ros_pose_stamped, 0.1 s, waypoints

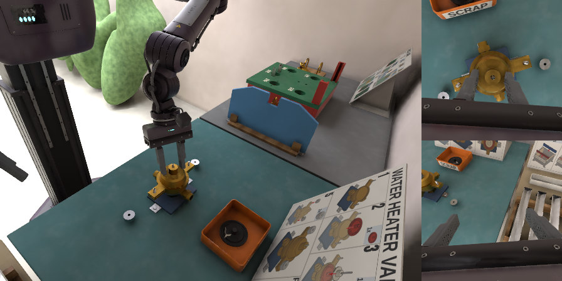R 385 -270 194, 74 30 -60, 42 -91 5, 110. L 489 55 104, 30 -13 -94, -38 -93 0, 42. Base. Camera 799 -279 548, -42 68 -61, 80 59 11
right_pose: {position: {x: 0.3853, y: -0.2702, z: 0.1936}, orientation: {x: -0.872, y: -0.204, z: -0.439, w: 0.071}}
right_gripper: {position: 0.1100}
left_pose: {position: {x: 0.4890, y: 0.0554, z: 0.1040}, orientation: {x: 0.967, y: -0.191, z: 0.164, w: 0.032}}
left_gripper: {position: 0.0419}
base: {forward: 0.0000, left: 0.0000, turn_left: 0.000}

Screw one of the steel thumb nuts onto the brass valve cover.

right_pose: {position: {x: 0.3854, y: -0.2699, z: 0.1937}, orientation: {x: -0.872, y: -0.204, z: -0.440, w: 0.071}}
left_pose: {position: {x: 0.4890, y: 0.0554, z: 0.1100}, orientation: {x: 0.968, y: -0.185, z: 0.165, w: 0.031}}
base: {forward: 0.0003, left: -0.0002, turn_left: 0.000}
